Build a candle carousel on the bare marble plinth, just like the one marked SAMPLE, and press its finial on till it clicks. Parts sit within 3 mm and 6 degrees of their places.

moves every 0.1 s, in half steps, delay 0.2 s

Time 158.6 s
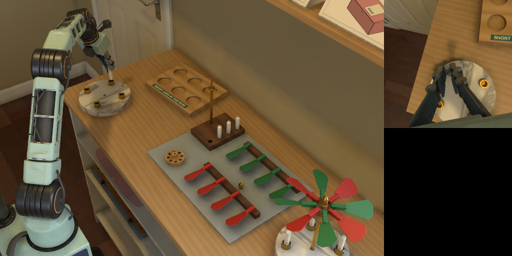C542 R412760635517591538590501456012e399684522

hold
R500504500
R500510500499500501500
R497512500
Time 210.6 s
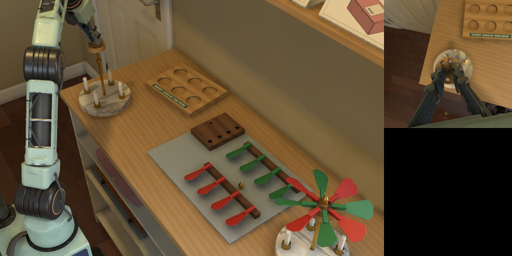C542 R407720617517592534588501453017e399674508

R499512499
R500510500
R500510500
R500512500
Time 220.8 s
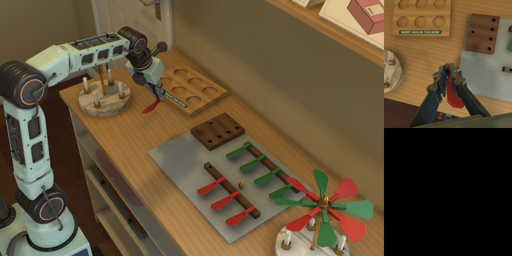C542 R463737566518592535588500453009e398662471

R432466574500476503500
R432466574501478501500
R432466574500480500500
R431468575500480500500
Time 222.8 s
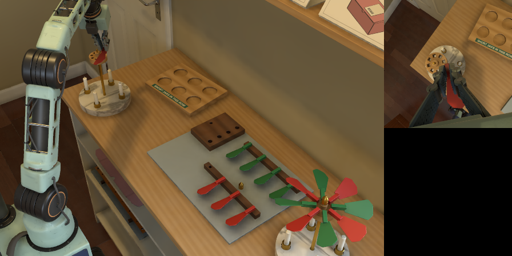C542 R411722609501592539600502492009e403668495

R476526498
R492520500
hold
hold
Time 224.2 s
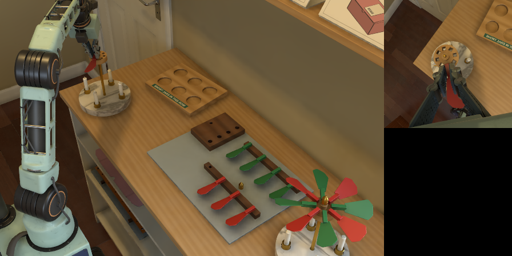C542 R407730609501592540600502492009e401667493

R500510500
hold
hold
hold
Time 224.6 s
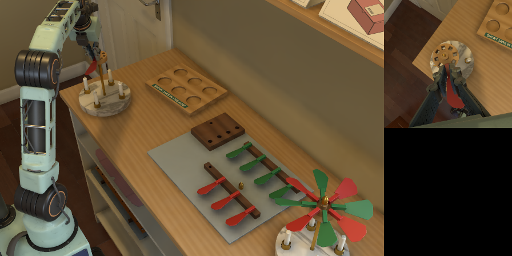C542 R407732609501592540600502492009e401667493

R499500501499506499500
R496500501500512500500
R493500501500518500500
R493500501500524500500
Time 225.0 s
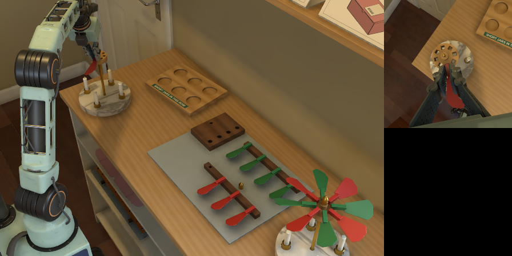C542 R406732609504592540599502486009e400667493

R489500503500530500500
R487500504500534500500
R489500505500534500500
R489500505500534500500
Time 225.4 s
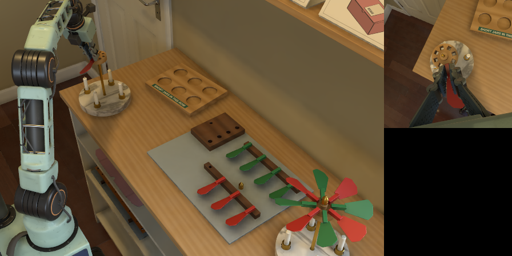C542 R404732609512592538594502466009e398667495

R489500505500536500500
R489500505500536500500
R490500507500536500500
R490500507500534500500
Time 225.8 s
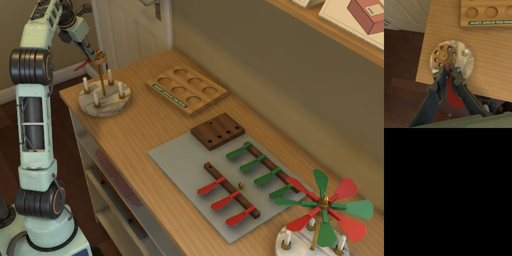C542 R402732610521592533582502442009e395669499

R491500508500532500500
R493500507500528500500
R496500507500520500500
R496498504500512500500
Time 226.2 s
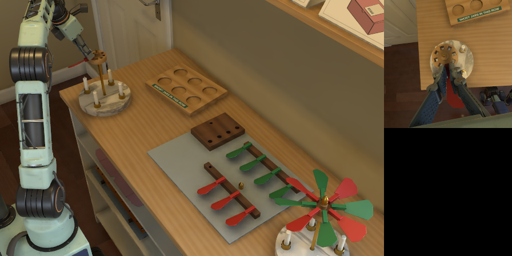C542 R400732612528592527565502424009e392673506

R499500501500506500500
hold
hold
hold
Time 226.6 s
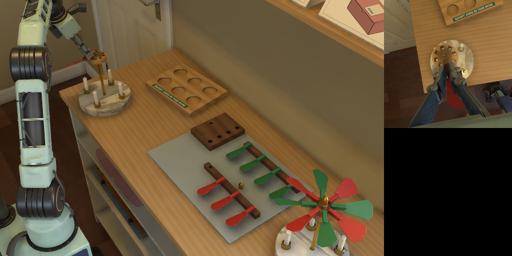C542 R400732612530592525561502421009e391674508

R500500500500500500510
R500500500500500500506
hold
hold
hold
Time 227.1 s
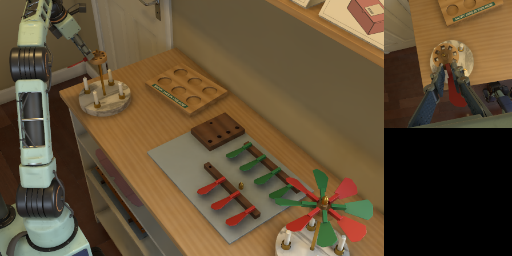C542 R400732612530592525561502421015e391674508

hold
hold
hold
R500482500
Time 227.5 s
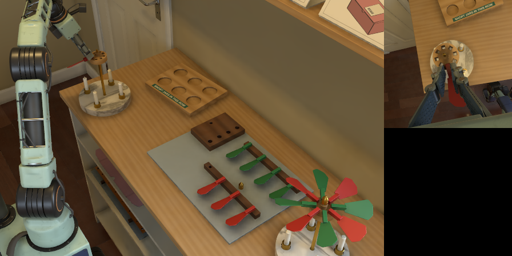C542 R400732612530592525561502421015e391674508

R501464499500500500507
R507458496
R520464489
R544468474
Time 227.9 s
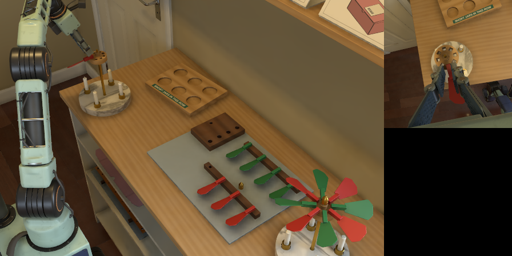C542 R400726612529592525561502421022e391674508

R569472459501502499500
R590486449
R596502447500500497500
R597514448501500496500
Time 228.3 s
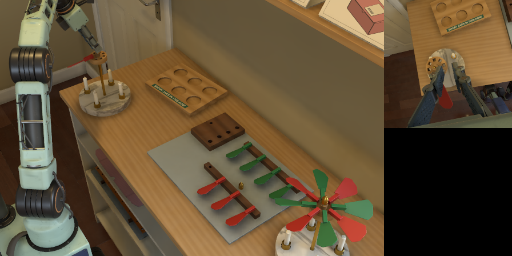C542 R414720604530592526560502420022e395669499

R597522448501502496500
R597526448
R594530451500502497500
R599532450501502496500
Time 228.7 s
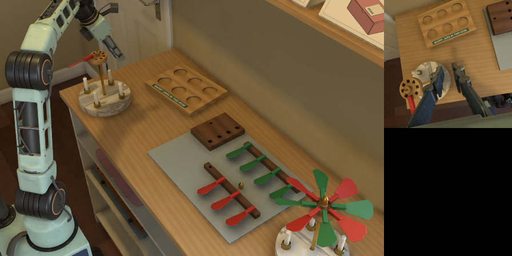C542 R438725592533591527560502420022e398665488

R596534452
R596536452501500496500
R596536452
R593536452503502497500
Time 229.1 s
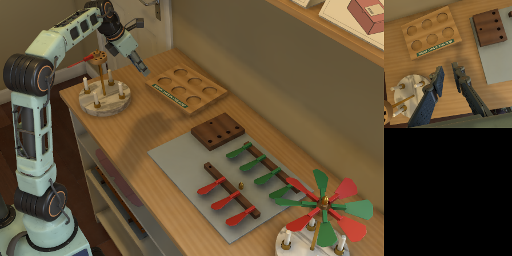C542 R460733581536589528560501420022e400664482

R594536454501502496500
R596538452501502496500
R594538454501502496500
R596538452501502496500
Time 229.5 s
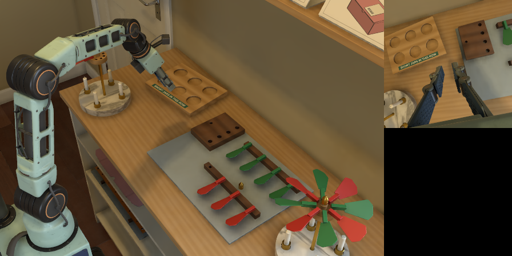C542 R480741571538588529559501419022e403664480

R596538452501500496500
R594538454503500497500
R594538454503502497500
R594540454501502496500
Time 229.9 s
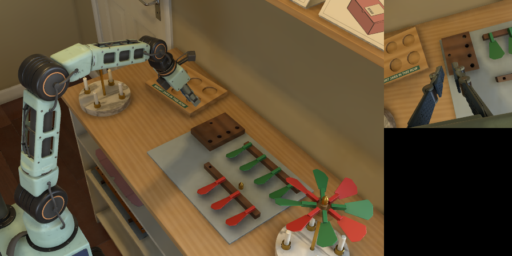C542 R499748562540587530559501419022e410665482

R593542455501502496500
R593542455501502496500
R591544457501500496500
R587548458501500496500
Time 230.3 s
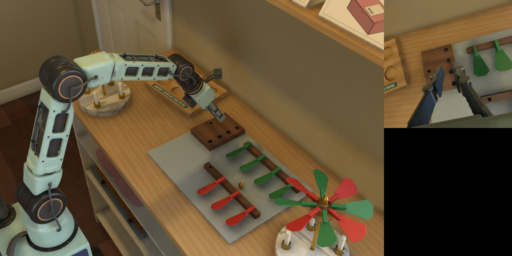C542 R520758552542586530557501418022e421669485

R581552461
R560546470
R539536480503500497500
R519518490
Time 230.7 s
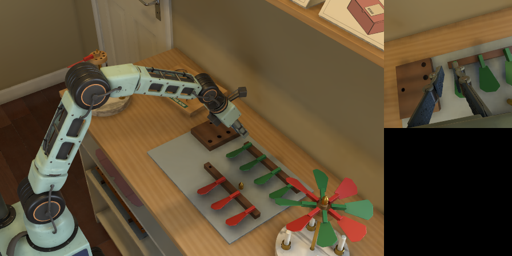C542 R537768544543585531557500418022e434676485

hold
hold
hold
R499514501
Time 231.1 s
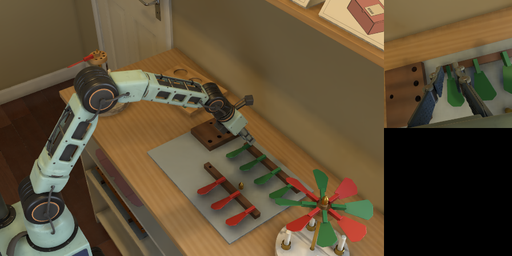C542 R539771543544584532557501418022e437677484

R497528503500502500500
R499532504
R499526501
R499518499
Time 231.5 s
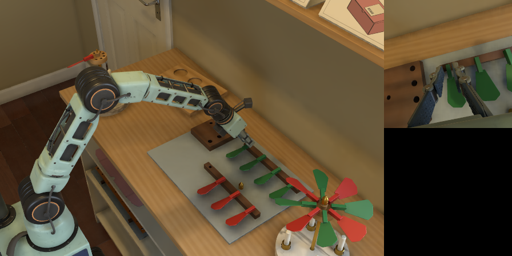C542 R539776543545584531557501418022e438678485

R500506500
hold
R500500500500500500478
R500500500
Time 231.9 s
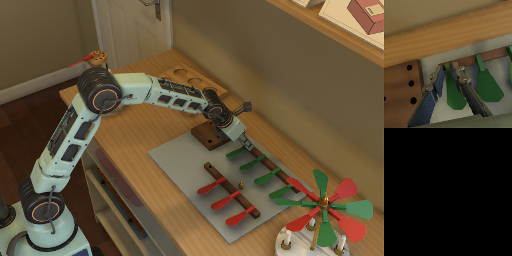C542 R539777543545584531557501418022e438678485

hold
hold
hold
hold
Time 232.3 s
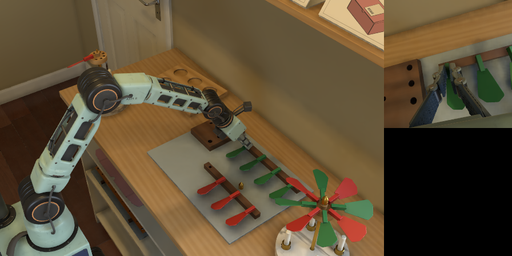C542 R539777543545584531557501418009e438678485

hold
hold
R500484500
R499466501
R493450504500498500500
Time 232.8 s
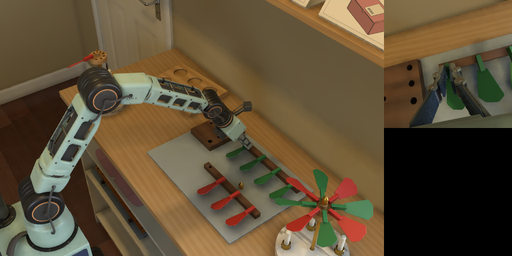C542 R539776543544584531557501418009e438678485

R483442508500494500500
R464430518500490500500
R446428530499486501500
R430436540499484501500
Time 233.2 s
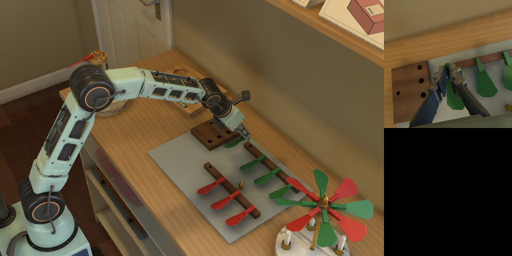C542 R533761546543584534561501421009e432674483

R423444541499484501500
R416452545499482501500
R414458546500482503500
R413464548500480503500
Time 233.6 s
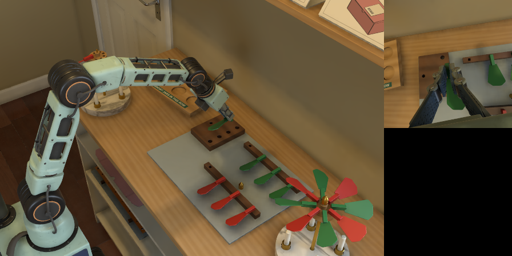C542 R518750554539584537570500428009e421668480

R413466548500480500500
R413468551500480500500
R411470549499478501500
R413472548500478503500
